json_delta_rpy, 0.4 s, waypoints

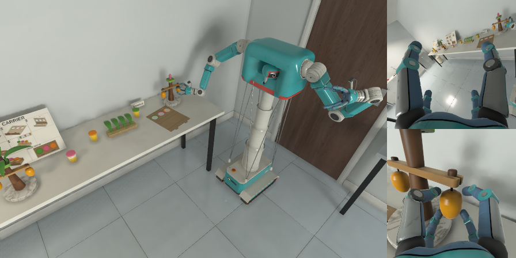R 350 -689 102, 52 -85 -4, -67 -38 -63, 54, tips 0 -34 123, 35 0 123, 0 34 123, -33 0 123. L 188 468 522, 72 -69 -14, -66 -73 21, 126, tips 0 73 123, 73 0 123, 0 -73 123, -73 0 123. Base. Camera 1429 830 1163, -49 -59 -64, -78 63 2

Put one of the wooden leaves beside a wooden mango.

{"right": {"position": {"x": -11.4, "y": 19.5, "z": 1.7}, "thumb": {"thumb_x": 0.0, "thumb_y": 0.6, "thumb_z": 0.0}, "index": {"index_x": 0.3, "index_y": 0.0, "index_z": 0.0}, "middle": {"middle_x": 0.0, "middle_y": 0.7, "middle_z": 0.0}, "ring": {"ring_x": -1.2, "ring_y": 0.0, "ring_z": 0.0}}, "left": {"position": {"x": 0.1, "y": 0.0, "z": 0.0}}, "base": {"forward": -0.1, "left": 0.0, "turn_left": 0.0}}
